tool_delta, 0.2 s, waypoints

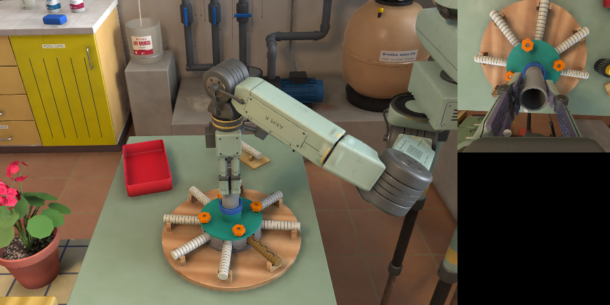R -13 601 773, 0 100 1, -5 -1 100, 37. Base. Camera 775, -1 56 83, 100 2 0

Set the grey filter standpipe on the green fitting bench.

R499500479501500501491 B500500500
